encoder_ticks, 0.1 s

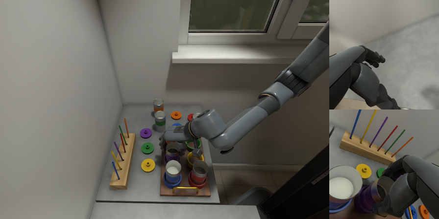R joints -12 15 -8 95 -23 -65 72, 452 -394 114, 1 -2 -100, 57 -82 2, 50, tips 16 11 124, 26 77 125, 6 78 125, -14 43 57. L joints -6 11 -40 130 -18 -89 36, 430 85 302, 0 0 -100, -100 0 0, 96, tips 17 13 122, 29 -106 123, 6 -107 125, -18 -107 121. Torso joints 886. Base. Camera 661 -81 686, -35 -64 -69, -87 49 -1
1911,2217,1954,3130,1782,1303,2863,50,16,11,124,26,77,125,6,78,125,-14,43,57,1978,2175,1591,3526,1839,1037,2460,96,17,13,122,29,-106,123,6,-107,125,-18,-107,121,886,0,0,2048

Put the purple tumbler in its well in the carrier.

1908,2217,1955,3138,1783,1299,2860,54,16,10,124,26,80,125,6,81,125,-13,43,57,1978,2175,1591,3526,1839,1037,2460,96,17,13,122,29,-106,123,6,-107,125,-18,-107,121,886,0,0,2048
